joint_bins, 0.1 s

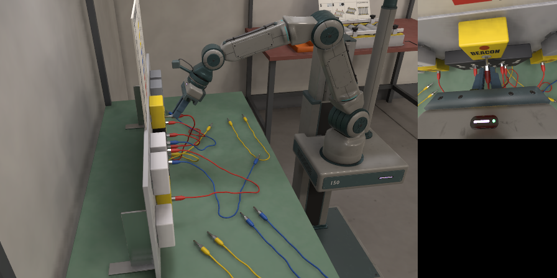R joints 72 20 -20 89 11 39 -6, 87 -630 257, 1 -56 -83, -100 -1 -1, 13. Torso joints 415. Base. Camera 1192 -649 821, -85 10 -52, 13 99 -2

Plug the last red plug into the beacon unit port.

129 131 128 123 129 130 127 0 128 128 128 128
